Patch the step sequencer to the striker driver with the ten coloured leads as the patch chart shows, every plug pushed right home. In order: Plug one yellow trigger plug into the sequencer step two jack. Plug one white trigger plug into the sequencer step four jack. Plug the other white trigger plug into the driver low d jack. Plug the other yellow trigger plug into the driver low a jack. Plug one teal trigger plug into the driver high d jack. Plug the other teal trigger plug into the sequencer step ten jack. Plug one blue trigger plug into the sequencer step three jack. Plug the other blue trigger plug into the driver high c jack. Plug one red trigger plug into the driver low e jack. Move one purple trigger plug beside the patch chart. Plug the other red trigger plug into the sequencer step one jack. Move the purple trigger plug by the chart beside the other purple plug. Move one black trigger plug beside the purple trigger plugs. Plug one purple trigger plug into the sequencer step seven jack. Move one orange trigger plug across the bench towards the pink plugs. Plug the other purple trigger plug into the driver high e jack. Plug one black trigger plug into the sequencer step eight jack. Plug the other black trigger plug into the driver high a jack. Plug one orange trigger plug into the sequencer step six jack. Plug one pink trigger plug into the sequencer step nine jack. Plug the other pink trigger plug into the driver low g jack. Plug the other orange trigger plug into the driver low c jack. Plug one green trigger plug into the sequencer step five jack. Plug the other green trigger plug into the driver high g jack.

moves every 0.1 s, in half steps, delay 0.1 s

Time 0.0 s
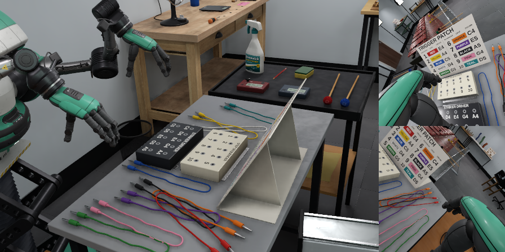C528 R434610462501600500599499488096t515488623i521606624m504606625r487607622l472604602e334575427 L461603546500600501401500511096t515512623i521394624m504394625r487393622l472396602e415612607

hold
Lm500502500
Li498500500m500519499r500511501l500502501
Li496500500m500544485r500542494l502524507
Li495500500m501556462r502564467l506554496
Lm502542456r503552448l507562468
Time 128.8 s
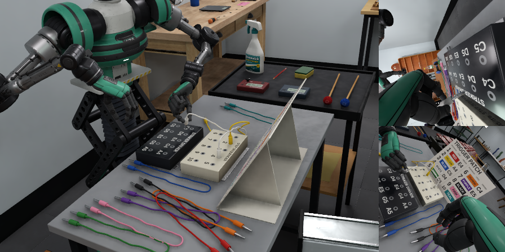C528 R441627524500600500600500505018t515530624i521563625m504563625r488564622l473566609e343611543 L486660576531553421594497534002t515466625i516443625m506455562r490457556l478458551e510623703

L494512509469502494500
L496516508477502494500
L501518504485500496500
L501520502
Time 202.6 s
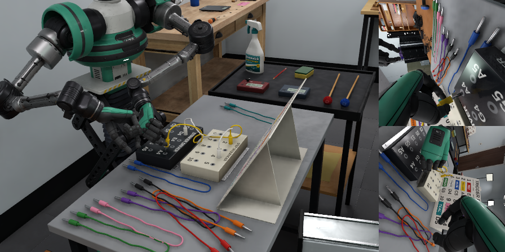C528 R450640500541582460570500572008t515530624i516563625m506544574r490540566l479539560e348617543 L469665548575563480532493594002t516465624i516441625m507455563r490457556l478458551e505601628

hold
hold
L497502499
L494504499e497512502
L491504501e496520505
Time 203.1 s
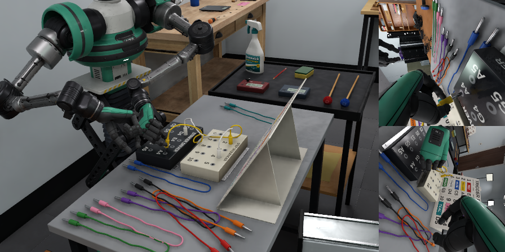C528 R450640500541582460570500572008t515530624i516563625m506544574r490540566l479539560e348617543 L469665548575563480532493594002t516465624i516441625m507455563r490457556l478458551e505601628

L489502502e496522508
L489504502e495522506
L494510502e496522508
L498512501e497524509
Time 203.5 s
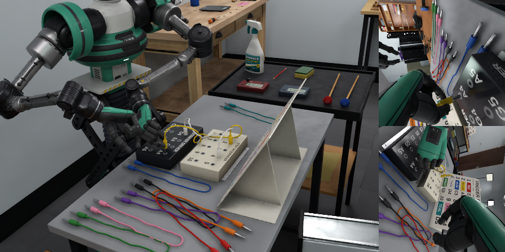C528 R450640500541582460570500572008t515530624i516563625m506544574r490540566l479539560e348616543 L467666548575563480532492594001t516465624i516441625m507455563r490457556l478458551e503605629

L500510500e498522511
L501508502
hold
hold
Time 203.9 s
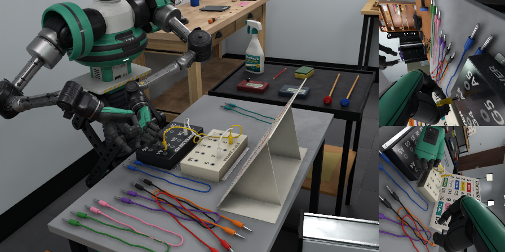C528 R450640500541582460570500572008t515530624i516563625m506544574r490540566l479539560e348617543 L467668548575563479532493594001t515465624i516441625m507455563r490457556l478458551e503609631

L500502500t503490497i502510497
L500500500t501496499i501503499
Lt500501500i500499500
L501498502498500501500t500501500
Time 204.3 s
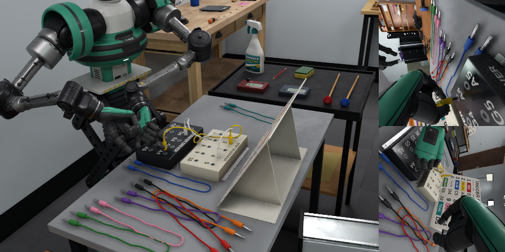C528 R450640500541582460570500572008t515530624i516563625m506544574r490540566l479539560e348617543 L467668548575563479532493594002t515465624i516441625m507455563r490457556l478458551e503609631

L503498501494500499500t500502500i499499500
L503498501492500498500
L504498502489500498500t500501500i500499500
L502498503489500498500
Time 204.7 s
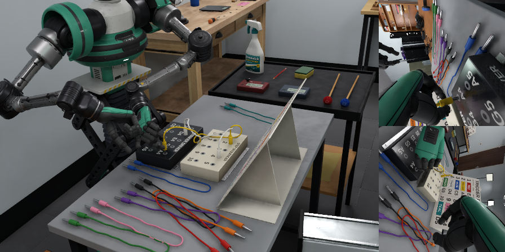C528 R450640500541582460570500572008t515530624i516563625m506544574r490540566l479539560e348617543 L467668548575562477532496595005t515467624i515439625m507455563r490457556l478458551e503610631

hold
hold
hold
Lt500495500i500504500m499502512r500503510l501502508
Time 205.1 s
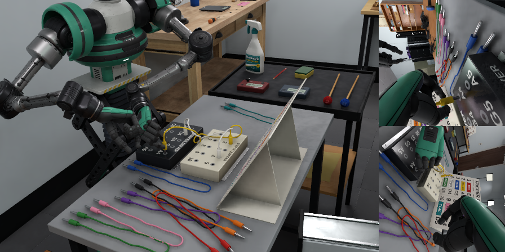C528 R450640500541582460570500572008t515530624i516563625m506544574r490540566l479539560e348617543 L468667548575560474532500595006t515467624i516438625m507455563r490457556l478458551e503610632

hold
Li500505500
Lt501493498i501507498m500499502
Lt503479492i504521491m500500498r500499498l500500499
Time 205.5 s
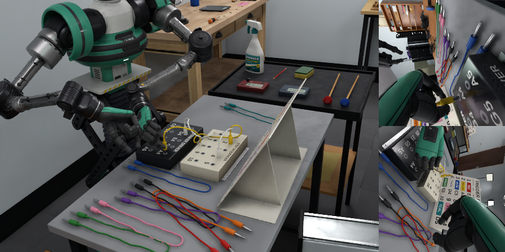C528 R450640500541582460570500572008t515530624i516563625m506544574r490540566l479539560e348617543 L467667548575560474532500595002t514465625i515440626m506457574r490460566l479461559e503610632

Lt505466483i507533482m500500497r500500497l500500497
Lt505464480i507535479m500500497
Lt505463480i507536479m500500497r500500497l501499498
Lt505464481m500500497r500500497l501499498
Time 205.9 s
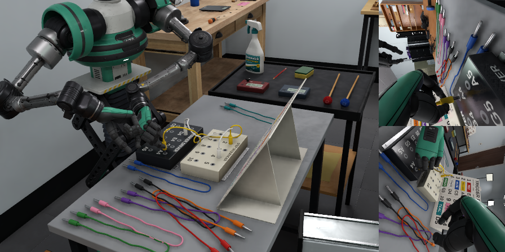C528 R450640500541582460570500572008t515530624i516563625m506544574r490540566l479539560e348617543 L468667548575560474532500595000t515463624i516441625m506457571r490460562l479460556e503610632

Lm500500497l501499498
Lm500500497r500500497l500500498
L501502502
L501508502m500500497r500499497l500500498
L501514502
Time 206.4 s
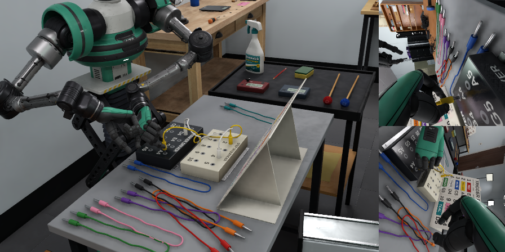C528 R450640500541582460570500572008t515530624i516563625m506544574r490540566l479539560e348617543 L468667548575560474532500595000t515463624i516442625m506456567r490460559l479460554e503611632

L500518500
L500520500m500499497r499499499l500499498
L501524502
L502526503
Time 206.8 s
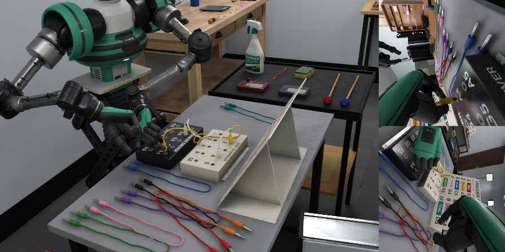C528 R450640500541582460570500572008t515530624i516563625m506544574r490540566l479539560e348617543 L467669548576560474532501595000t513463624i516442625m506456565r490459557l479459552e503612632

L504528502t508464481r500498499
L503522501
hold
hold
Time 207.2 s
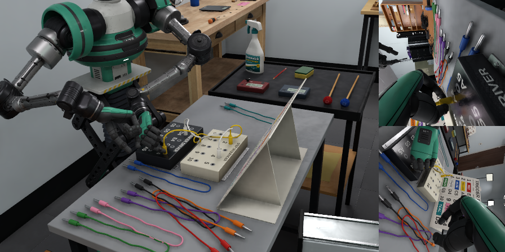C528 R450640500541582460570500572008t515530624i516563625m506544574r490540566l479539560e348617543 L467672548576560474532501595000t513463624i516442625m506455563r490457556l478458551e502613633

hold
L501506502t506472487i505528486
L500500500t502490497i502510497
L500500500t500501500i500499500
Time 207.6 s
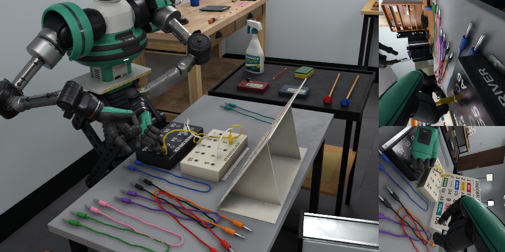C528 R450640500541582460570500572008t515530624i516563625m506544574r490540566l479539560e348617544 L467672548576560474532501595000t513463624i516441625m506455563r490457556l478458551e502613633

L500500500t499501500
L497494502t499501500i499498500
L491486504t500501500i500498500
L480470506t500503499i500497499e500486490
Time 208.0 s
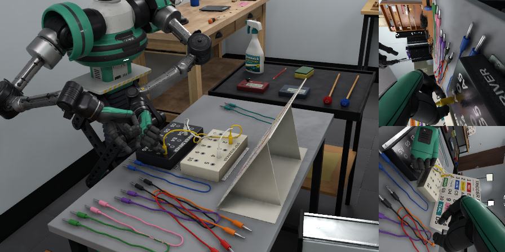C528 R450640500541582460570500572008t515530624i516563625m506544574r490540566l479539560e348617543 L467671548575560474532500595004t513466624i516439626m506455563r490457556l478458551e502613633

L474456508i500498499
L476438507t501503500i500499500m500500502r500501502l500501501
L480422506i499500501m500501507r500500504l500502505
L486412505500500500500t502501501m500500506r500501504l500501504e510466490
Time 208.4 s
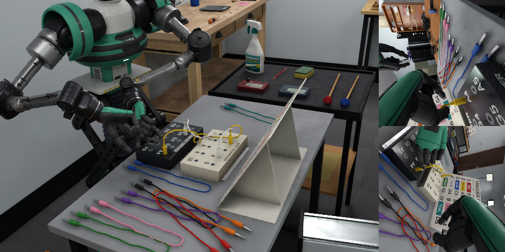C528 R450640500541582460570500572008t515530624i516563625m506544574r490540566l479539560e348617543 L462658550575560474533500595008t513469624i516436625m506456565r490458558l478460552e503609630

L492412503m500500503r500502506l501502504e510462490
L498430501m500501504r500502505l501501504
L500452500m500501504r500500503l501501504
L500476500m500501504r500500502l500499503
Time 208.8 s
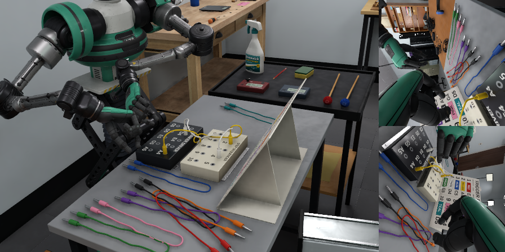C528 R450640500541582460570500572008t515530624i516563625m506544574r490540566l479539560e348617543 L461645550575561474533500595008t515470624i515436626m507457570r490459564l479461557e504603629

Lm500500502r500500502l500500501
Lm500499502l500500501
hold
R499498503
R494498516503504505500
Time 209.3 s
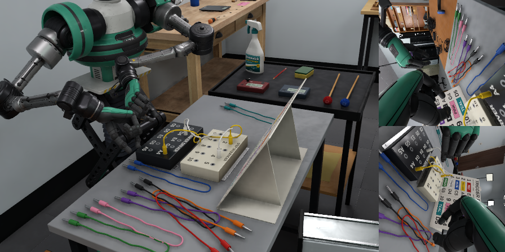C528 R450640500541582460570500572008t515530624i516563625m506544574r490540566l479539560e348617544 L461643550575560474532500595008t515470624i515437626m507456574r490459566l478461560e504602629

R489492534510510510500
R481476557520518518500
R476460575527526525500
R475446580531530527500
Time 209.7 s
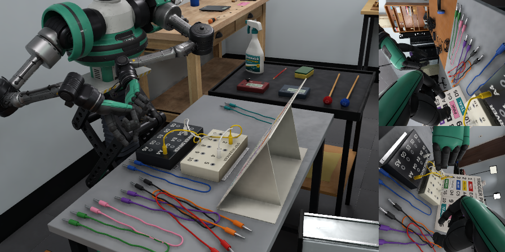C528 R447637509530589465576500565008t515530624i516563625m506544574r490540566l479539560e345615544 L461643550575560474532500595008t515470624i515437626m507456574r490459566l478461560e504602629

R474442576534528525500
R479452558528522520500
R485468539521516513500
R493482522512508507500
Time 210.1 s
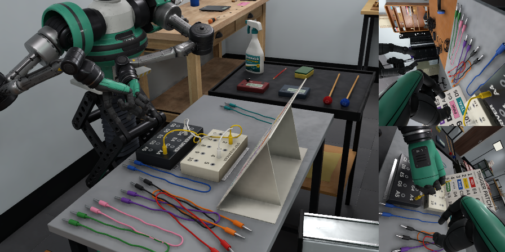C528 R442627523511598481587500550008t515530624i516563625m506544574r490540566l479539560e343609542 L461643550575560474532500595008t515470624i515437626m507456574r490459566l478461560e504602629

hold
hold
R500500500500500500500
hold
B496505500
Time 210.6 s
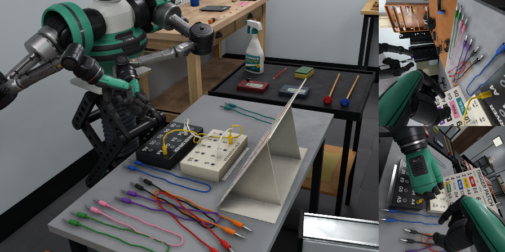C528 R441626525509598484588500548008t515530624i516563625m506544574r490540566l479539560e343608542 L461643550575560474532500595008t515470624i515437626m507456574r490459566l478461560e504602629

B490513500
B483523500
L501494512 B477531499
B472537499
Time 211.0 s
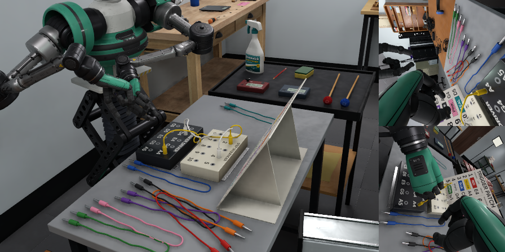C528 R441627530509598485588500548008t515530624i516563625m506544574r490540566l479539560e344608548 L461643555575561475532500595008t515470624i515437626m507456574r490459566l478461560e505602635

B470540499
B469541500
B471539499
B474535499
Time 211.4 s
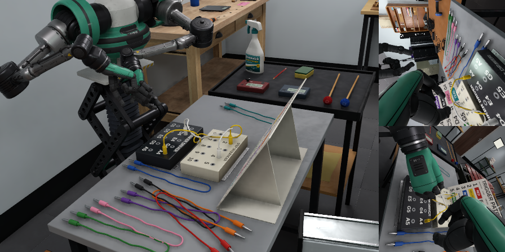C528 R442626554509598484588500548008t515530624i516563625m506544574r490540566l479539560e344608573 L462643579575560474533500595008t515470624i515437626m507456574r490459566l478461560e506602660

B479528500
B485520500
B493510499
B498503492
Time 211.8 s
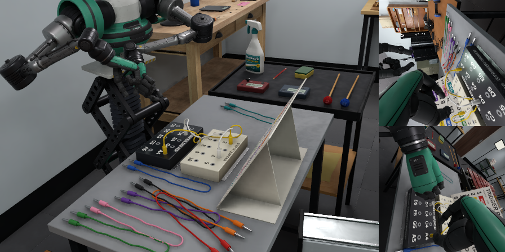C528 R442626567509598483588500548008t515530624i516563625m506544574r490540566l479539560e345608583 L462642592575560473533501594008t515470624i515437626m507456574r490459566l478461560e506602670

R500504490 B500500478
B500500460
B500500445
B500499437
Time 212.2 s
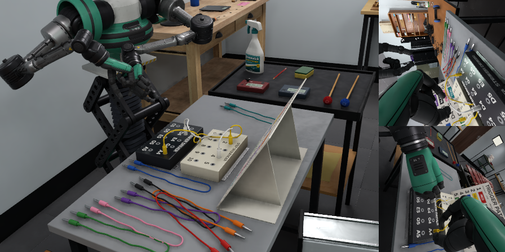C528 R435627565507598484591500542008t515530624i516563625m506544574r490540566l479539560e339608588 L457643589573561469538500592008t515470624i515437626m507456574r490459566l478461560e505602665

B500500435
B500500439
B500500450
B501499467
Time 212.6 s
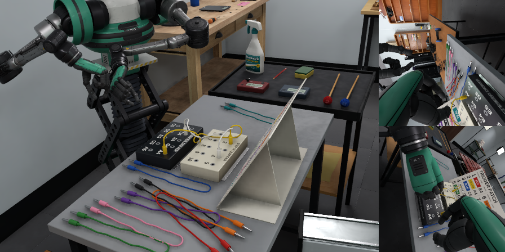C528 R414626564505598482597500525008t515530624i516563625m506544574r490540566l479539560e323608604 L439643584567560457554500584008t515470624i515437626m507456574r490459566l478461560e501602650

B500500485
hold
hold
hold
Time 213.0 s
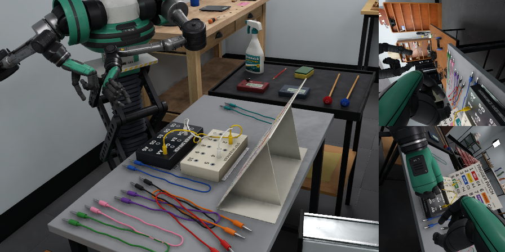C528 R407626565504598482598500520008t515530624i516563625m506544574r490540566l479539560e319608610 L433643583564560453559500581008t515470624i515437626m507456574r490459566l478461560e499602645

hold
L501500502
L514502510503500505500
L534506521507502510500
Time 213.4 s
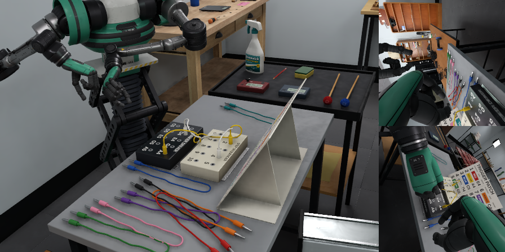C528 R407626565504598482598500520008t515530624i516563625m506544574r490540566l479539560e319608610 L433643583564561453559500580008t515470624i515437626m507456574r490459566l478461560e500602646

L560512534511504517500
L579516548515504519500
L589518553516502520500e599490585
L591518554516502520500e594484595
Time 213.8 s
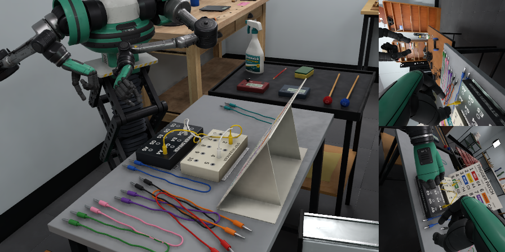C528 R407626565504598482598500520008t515530624i516563625m506544574r490540566l479539560e319609610 L444646590557570456561500579008t515470624i515437626m507456574r490459566l478461560e512603654

L591518554515504519500e585482607
L589520555514504517500e575480616
L589520553513502515500e562474620
L591520554513502515500e549468621
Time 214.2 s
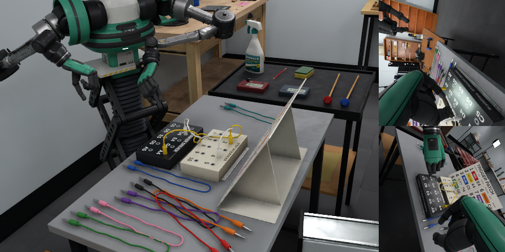C528 R407626565504598482598500520008t515530624i516563625m506544574r490540566l479539560e319609610 L462650601545581463563500578008t515470624i515437626m507456574r490459566l479461560e531600676

L591520554514502517500
L591520554514502517500
L589520553513502515500
L591522554515504514500
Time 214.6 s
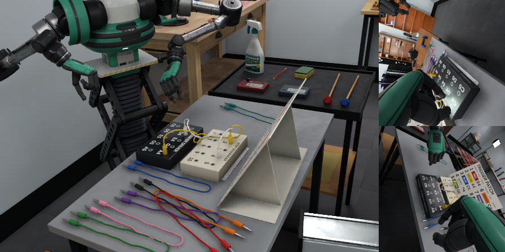C528 R407626565504598482598500520008t515530624i516563625m506544574r490540566l479539560e319609610 L480654613535589470564501577008t515470624i515437626m507456574r490459566l479461560e539593702

L591520554515502514500
L591520554516502516500
L589520553516502516500
L591520552513502515500
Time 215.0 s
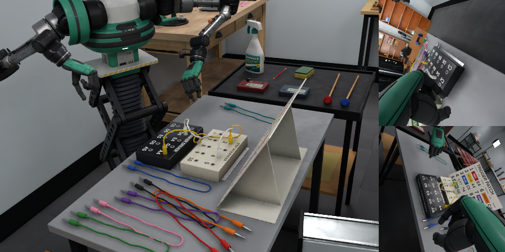C528 R407626565504598482598500520008t515530624i516563625m506544574r490540566l479539560e319609610 L499659624524595479566500576008t515470624i515437626m507456574r490459566l479461560e539586723

L591522552513502515500
L589522553516504516500
L587524552516504516500
L587530552517504518500
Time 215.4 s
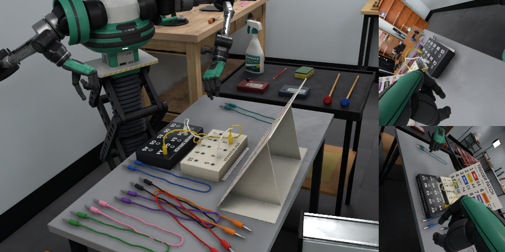C528 R407626565504598482598500520008t515530624i516563625m506544574r490540566l479539560e319608610 L517663635513598488567500575008t515470624i515437626m507456574r490459566l479461560e536584734

L585536551517504518500
L579538545517504518500
L561532536513504515500
L541522525510502510500e509504477
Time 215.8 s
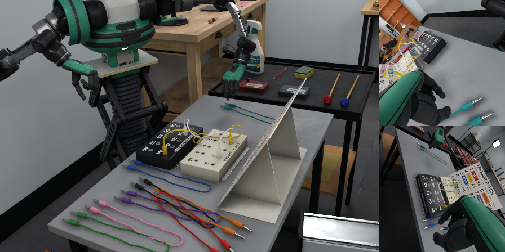C528 R407626565504598482598500520008t515530624i516563625m506544574r490540566l479539560e319608610 L534670646501600499568500573008t515470624i515437626m507456574r490459566l479461560e536585734

L521512513e505498487
hold
hold
hold
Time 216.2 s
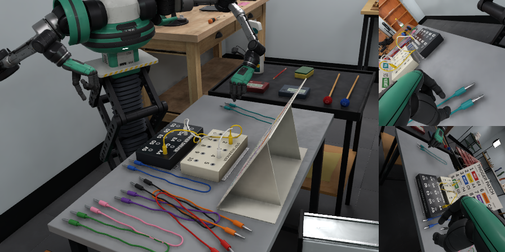C528 R407626565503598482598500520008t515530624i516563625m506544574r490540566l479539560e319609610 L540674650496600503569500572008t515470624i515437626m507456574r490459566l479461560e537585731

L487510502
L472520505
L457530508500502500500
L454534507
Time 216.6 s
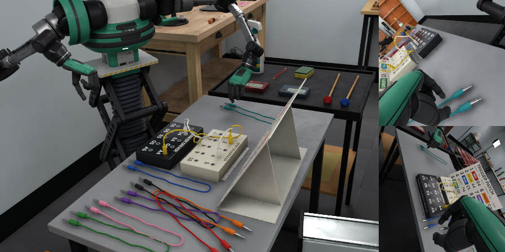C528 R407626565503598482598500520008t515530624i516563625m506544574r490540566l479539560e319609610 L537676650496600503569500572008t515470624i515437626m507456574r490459566l479461560e537585731

L466536504
L487532502
L498526501
L500518500
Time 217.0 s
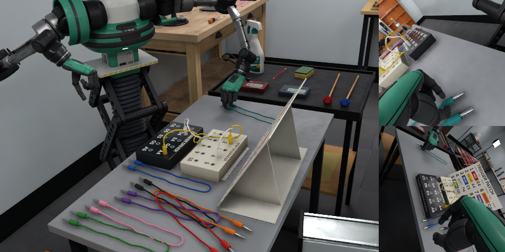C528 R407626565503598482598500520008t515530624i516563625m506544574r490540566l479539560e319609610 L530683651496600504570500572008t515470624i515437626m507456574r490459566l479461560e537587730

hold
L501506502502500499500
hold
Li500499500
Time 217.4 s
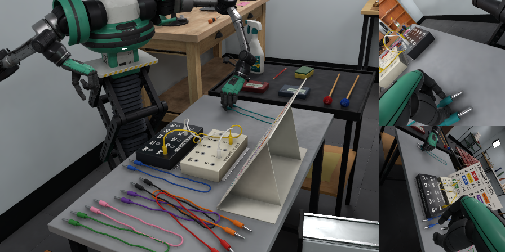C528 R407626565504598482598500520008t515530624i516563625m506544574r490540566l479539560e319608610 L530684651496600503570500572008t515470624i515437626m507456574r490459566l479461560e537588729

Lt500497500i500503500
Lt500495500i501505500
hold
Lt500495500i501506500
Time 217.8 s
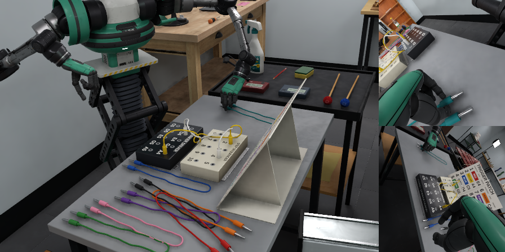C528 R407626565504598482598500520008t515530624i516563625m506544574r490540566l479539560e319609610 L530684651496600503570500572004t515467625i515439626m507456574r490459566l479461560e537588729

Lt500499500i501507500
Lt501495498i501507498
Lt501489496i502511495m500500497r500500497l501499498
Lt501484494i502515493
